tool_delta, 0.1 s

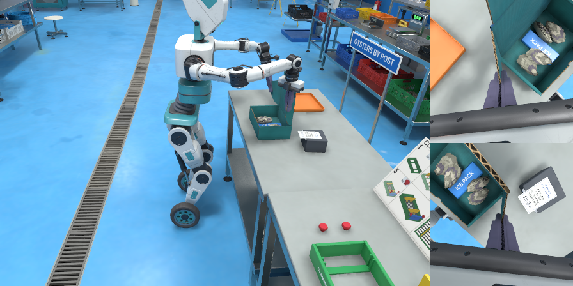R 406 763 1609, 4 100 4, 71 0 -70, 2. L 368 795 1945, 26 95 -18, -57 0 -82, 2. Base. Camera 972, 1 52 85, 100 -2 0

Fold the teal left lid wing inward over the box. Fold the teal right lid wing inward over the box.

R503485500498500528498 L502518501509499473498 B500500500
